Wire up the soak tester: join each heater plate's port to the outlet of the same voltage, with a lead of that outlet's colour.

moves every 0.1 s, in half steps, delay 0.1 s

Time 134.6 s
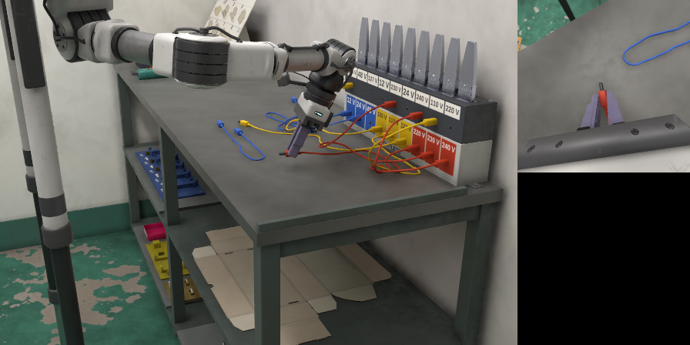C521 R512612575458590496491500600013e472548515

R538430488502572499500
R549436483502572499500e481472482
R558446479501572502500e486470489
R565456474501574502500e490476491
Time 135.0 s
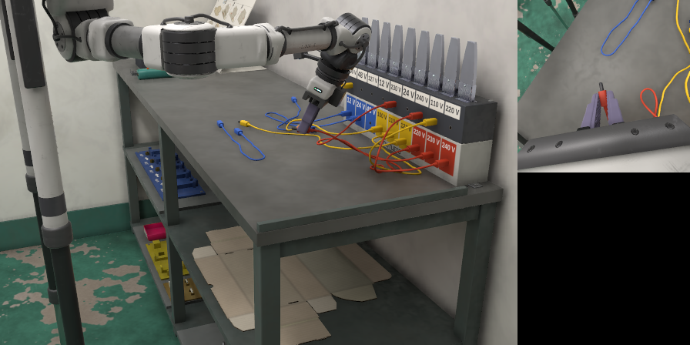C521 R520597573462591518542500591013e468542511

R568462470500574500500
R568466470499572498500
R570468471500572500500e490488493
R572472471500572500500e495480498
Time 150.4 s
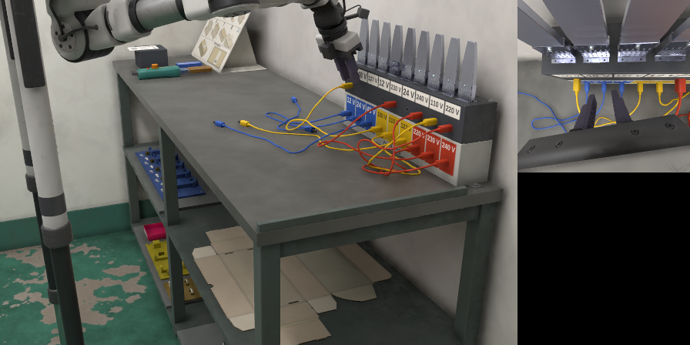C521 R551584636534590526560501420028e485521543

R453492612500458500500e523508567
R454502614500458500500e522516571
R455508611500458500500e522526575
R457516611500458500500e519532579
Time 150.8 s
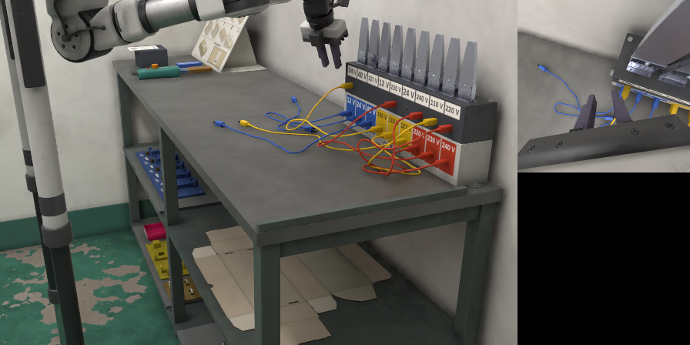C521 R540581660524590535582500443028e490524556

R455522611500456500500e515536585
R454528610500456500500e511536589
R458532608500458500500e505538596
R457538606500460500500e498542595
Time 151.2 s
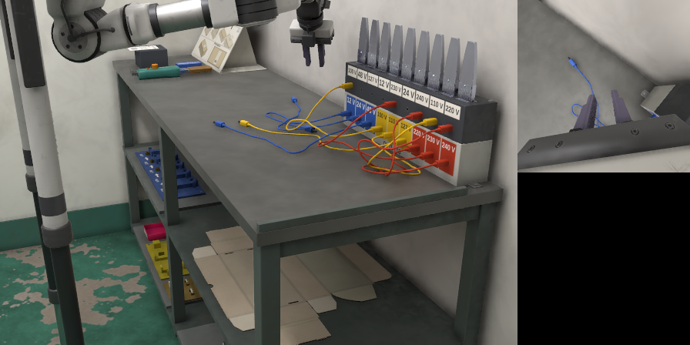C521 R531586684511591541596500473028e493531575

R458542604500462500500e491542600
R463552595500468500500e484540594
R471560578502474499500e483540582
R483562551502480499500
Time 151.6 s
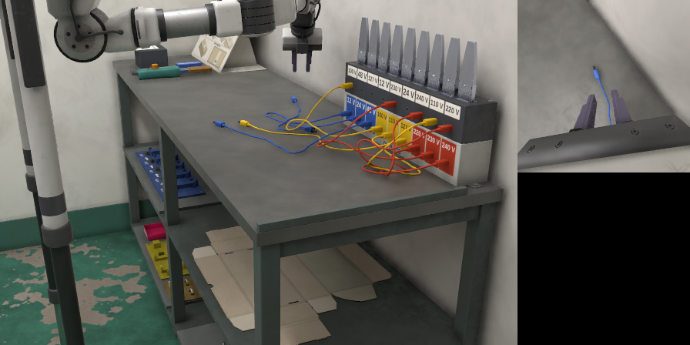C521 R522595706499591542600501501028e492540596

R494554527500486500500
R499538513500492500500
R500520511
R501506506
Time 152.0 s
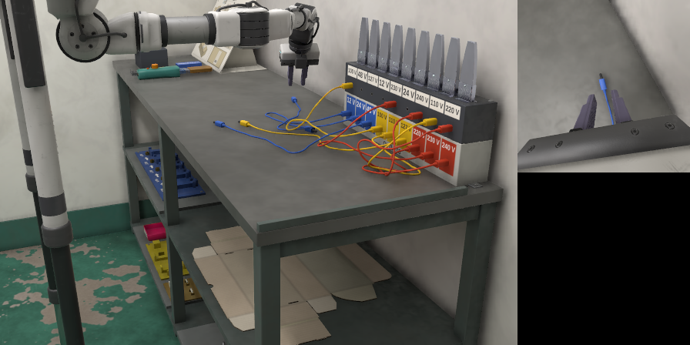C521 R520607714494591541599501513028e489548606

R501502502
hold
R500500500
R499504503
R496526511500498500500
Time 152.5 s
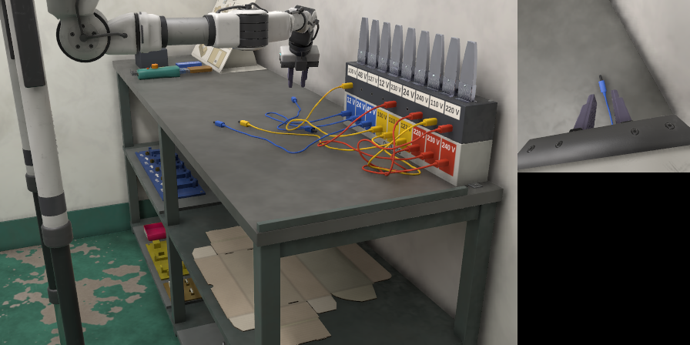C521 R520608715494591542599501513028e489548607

R494550520500496500500
R495558524500496500500
R496550521
R497532514
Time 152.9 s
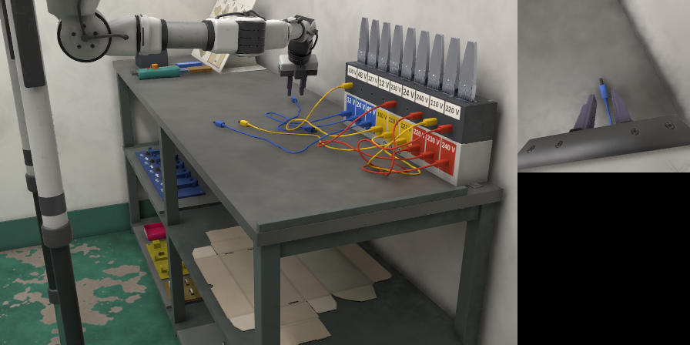C521 R519616718493591541599501515028e487554611

R499518507
Re499496503
hold
hold
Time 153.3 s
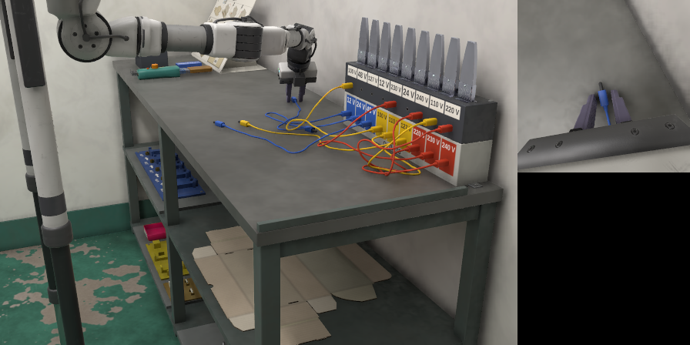C521 R518621720493591542599501515028e485556614

R500502500500500500472
hold
hold
hold
hold
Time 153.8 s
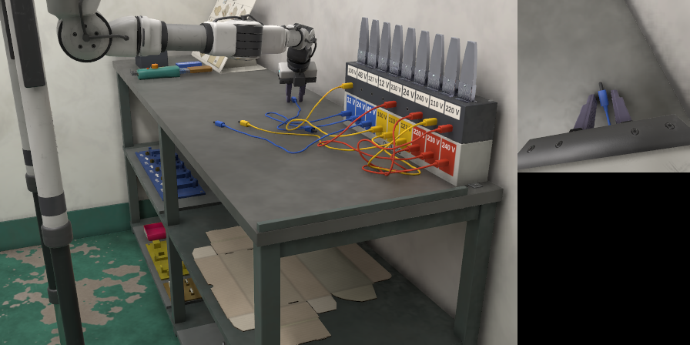C521 R519621720493591542599501515023e485555614

hold
hold
hold
R499480498
R500452491
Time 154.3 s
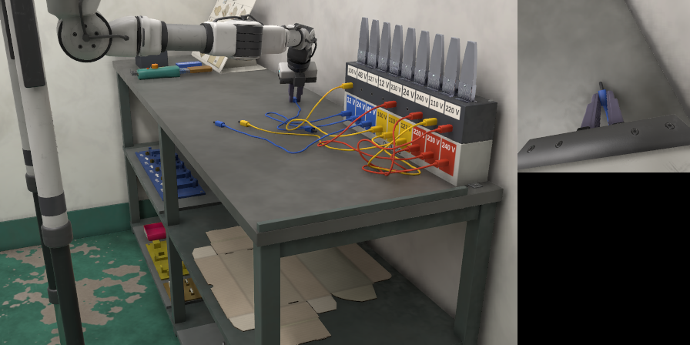C521 R519621720493591542599501515013e485555614

R505422481500506500500
R508408468500512500500e524444455
R516414443500518500500e527438427
R525428417500522500500
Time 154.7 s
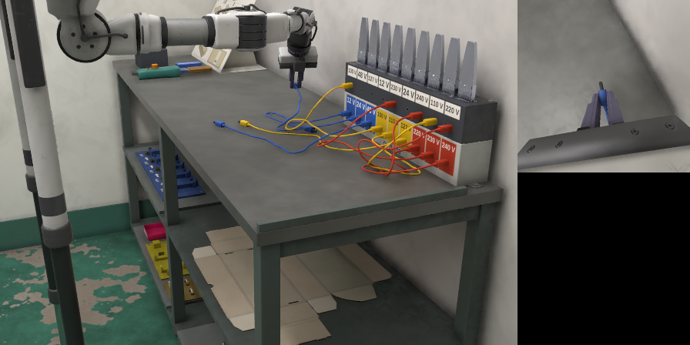C521 R519606716495591542599500511013e488547608

R535446400501528502500
R538462392501530502500e518468392
R539470389500532500500e509466391
R536472388500532500500e502464399
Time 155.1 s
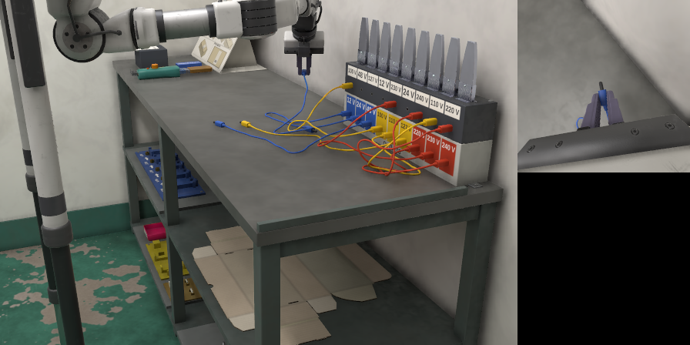C521 R526594696504590543600500491013e494538585

R536474388501534502500e495466404
R538476387501534502500e490470406
R538478387500532500500e485474411
R538480387500532500500e480476415
